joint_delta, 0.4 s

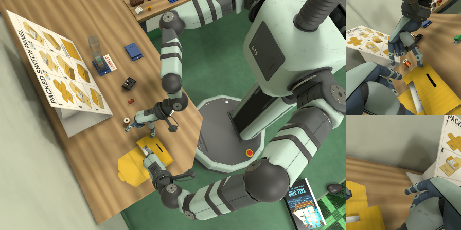R joints 69 11 91 89 51 72 -9, 557 48 60, 36 34 -87, 88 -43 20, 58, tips 17 -8 103, 13 89 104, 5 37 62, -9 34 55. L joints 107 28 9 77 -42 -32 -64, 530 166 72, -9 -30 -95, -40 89 -24, 61, tips 12 11 103, 13 -89 104, 5 -37 63, -8 -34 56. Torso joints 739. Base. Camera 568 332 947, -16 -33 -93, -95 31 5

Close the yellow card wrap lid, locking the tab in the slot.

R505489462487473508496497t490503500m500500500r500500500 L520479495506553545545486t501488497i500510498m500500500r500500500 B500500500
